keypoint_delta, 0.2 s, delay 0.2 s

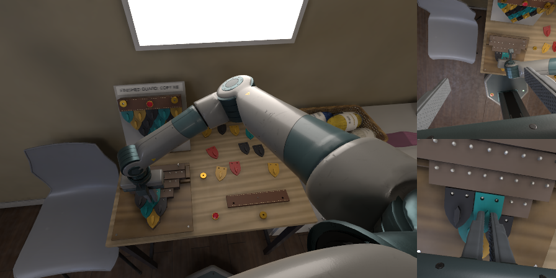R -210 722 308, 0 100 1, 99 0 12, 9. L -361 80 376, 0 100 0, 93 0 37, 128. Base. Head -21 50. Camera 769, 0 77 64, 100 0 0

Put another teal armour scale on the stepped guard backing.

R500503500509499500491499498 L500500500500500500500500500 B500500500
